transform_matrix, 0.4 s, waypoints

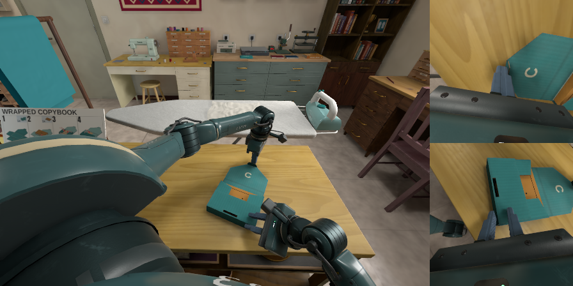R 351 163 39, 3 72 -70, 90 29 34, 23. L 585 311 28, -1 0 -100, -97 -26 1, 0. Base. Head 44 38. Camera 89 59 539, 56 55 -62, 70 -72 0
right matrix: -0.443 0.896 0.030 0.351 0.635 0.290 0.716 0.163 0.633 0.337 -0.698 0.039; gripper: 0.023
left matrix: 0.256 -0.967 -0.007 0.585 -0.967 -0.256 0.000 0.311 -0.001 0.007 -1.000 0.028; gripper: 0.000
base: 0.000 0.000 0.000
head: 0.772 0.669

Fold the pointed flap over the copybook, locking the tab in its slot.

right matrix: -0.432 0.901 0.026 0.351 0.654 0.293 0.697 0.161 0.621 0.319 -0.716 0.027; gripper: 0.021
left matrix: 0.222 -0.975 -0.018 0.592 -0.975 -0.222 0.025 0.312 -0.028 0.012 -1.000 0.012
